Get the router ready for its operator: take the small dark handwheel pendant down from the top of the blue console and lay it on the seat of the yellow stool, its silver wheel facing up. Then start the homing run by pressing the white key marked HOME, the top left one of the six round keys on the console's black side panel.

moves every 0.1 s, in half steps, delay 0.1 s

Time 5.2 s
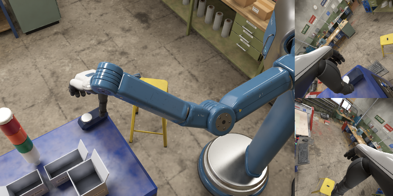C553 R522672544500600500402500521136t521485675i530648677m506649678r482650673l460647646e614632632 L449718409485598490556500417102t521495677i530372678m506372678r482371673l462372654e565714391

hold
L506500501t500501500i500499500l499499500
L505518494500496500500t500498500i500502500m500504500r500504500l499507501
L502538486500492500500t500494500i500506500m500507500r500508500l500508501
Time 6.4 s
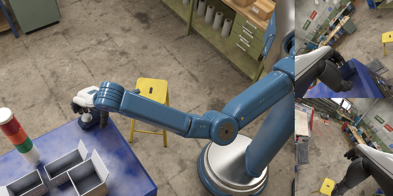C553 R522672544500600500402500521136t521485675i530648677m506649678r482650673l460647646e614632632 L449738405487599489561500421078t522483677i530385678m506383678r482384673l461381655e570725387

Lm500501500
Lt500499500
Lt500499500i500502500m500502500r500502500l500501500
Lt500495500i500505500m500505500r500505500l500505500
Lm500505500
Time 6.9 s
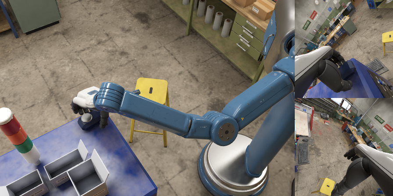C553 R522672544500600500402500521136t521485675i530648677m506649678r482650673l460647646e614632632 L449738405487599489561500421075t522482677i530386678m506385678r482385673l461382655e570726387

Lt500495500i500505500m500505500r500505500l500505500
L505496502t500496500i500505500m500505500r500505500l500505500
Lt499496500i500505500m500505500r500505500l500505500
Lt499496500i500505500m500505500r500505500l500505500
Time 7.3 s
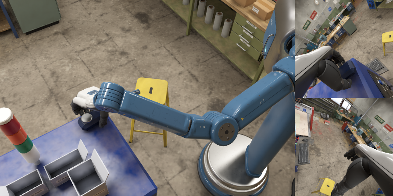C553 R522672544500600500402500521136t521485675i530648677m506649678r482650673l460647646e614632632 L449738405487599489561500421062t522476677i530393678m506392678r483392673l461389655e570726387

Lt500496500i500505500m500505500r500505500l500505500
Lt500500499i500505500m500501500r500505500l500505500
Lt500494499i500503499m500501499r500501500l500504500
Lt501482497i500507499m500503499r500501500
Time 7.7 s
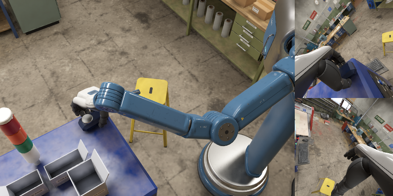C553 R522672544500600500402500521136t521485675i530648677m506649678r482650673l460647646e614632632 L449738405487599489561500421058t521476677i530397678m506396678r482397673l461396655e570726387

Lt502471494i500511497m500507498r500503499
Lt502470494i500514497
Lt501471494i500516497m500509498l500502500
hold
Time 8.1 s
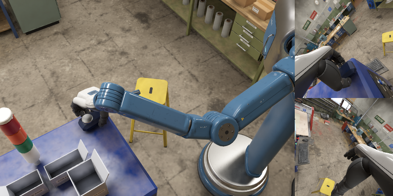C553 R522672544500600500402500521136t521485675i530648677m506649678r482650673l460647646e614632632 L449738405487599489561500421054t522472676i530396678m506396678r482396673l461398655e570726387

hold
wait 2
L507476508
L510456516499500502500
L514446546499502502500
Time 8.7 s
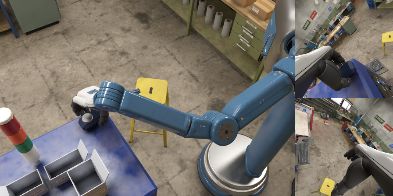C553 R522672544500600500402500521136t521485675i530648677m506649678r482650673l460647646e614632632 L449736405487599490561500421054t522472676i530396678m506396678r482396673l461399655e570725387

L517452574499504502500
L517462584
L514470572500504500500
L509482544t499471494
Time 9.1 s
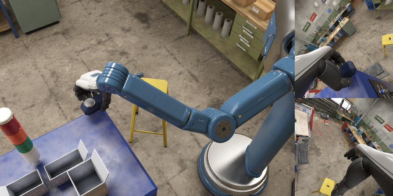C553 R522672544500600500402500521136t521485675i530648677m506649678r482650673l460647646e614632632 L451727419485598489560500420054t522472677i530396678m506396678r482396673l461399655e568724390

hold
hold
hold
hold
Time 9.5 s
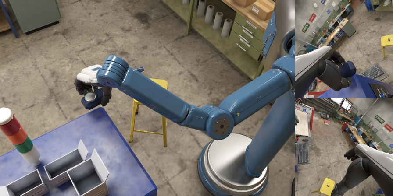C553 R522672544500600500402500521136t521485675i530648677m506649678r482650673l460647646e614632632 L451726422486598490559500419054t522472677i530397678m506396678r482396673l461399655e566724392

hold
L507492508
hold
hold
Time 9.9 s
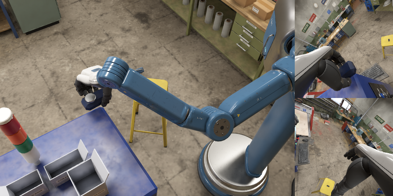C553 R522672544500600500402500521136t521485675i530648677m506649678r482650673l460647646e614632632 L452726422486598490559500419054t522472677i530397678m506396678r482396673l461399655e566724392

hold
hold
hold
L507490529
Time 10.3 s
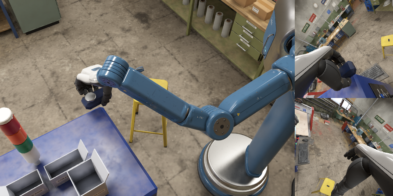C553 R522672544500600500402500521136t521485675i530648677m506649678r482650673l460647646e614632632 L452726422486598490559500419054t522472677i530397678m506396678r482396673l461399655e566724392

L509486563500502500500e483496528
L512488595500504500500e480500535
L516496610499506502500
L517508617499508502500
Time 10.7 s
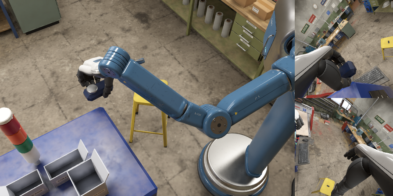C553 R522672544500600501402500521136t521485675i530648677m506649678r482650673l460647646e614632632 L453725435486599490557500418054t522472677i530397678m506396678r482396673l461399655e565724395

L519522614500508500500
L521536604
L522544598502504501500
L523548594502506501500
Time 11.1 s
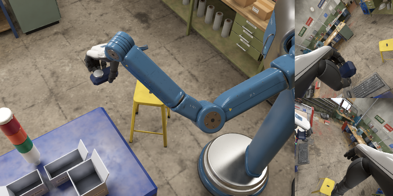C553 R522672545500600500402500521136t521485675i530648677m506649678r482650673l460647646e614632632 L456731459485598490554500416054t522472677i530397678m506396678r482396673l461399655e562730402

L525552595503506499500
L528556594501506498500
L529558596500506500500
L530560595
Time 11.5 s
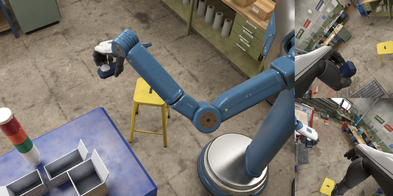C553 R522672543500600501402500521136t521485675i530648677m506649678r482650673l460647646e614631631 L460744478485599491550500413054t522472677i530397678m506396678r482396673l461399655e562739408

L531560593502504501500t499472493m501509497
L530562588
L529564586500504500500
L532564585500504500500
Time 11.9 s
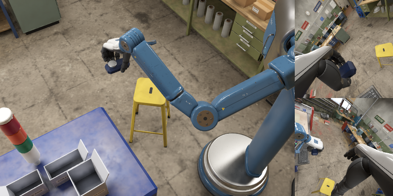C553 R522672545500600500402500521136t521485675i530648677m506649678r482650673l460647646e614632632 L466758497485598492548500412054t521472677i530397678m506396678r482396673l461399655e562748415

L532564585502504501500
L534564585502504501500
L533566587
L533564587499504502500
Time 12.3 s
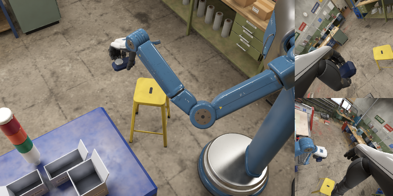C553 R522672544500600500402500521136t521485675i530648677m506649678r482650673l460647646e614631631 L471772515485599492546500411054t521472677i530397678m506396678r482396673l461399655e564757422

L533564587
L536564586502504501500
L537566584502504501500
L533566583
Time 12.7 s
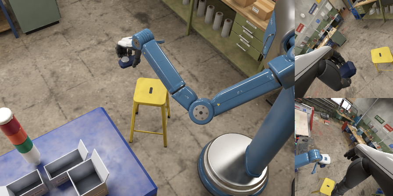C553 R522672544500600500402500521136t521485675i530648677m506649678r482650673l460647646e614631631 L477785531485599492544500410054t521472677i530397678m506396678r482396673l461399655e566764432

L535566584
L535564584502502501500
L536564582502504501500
L536566582501504503500
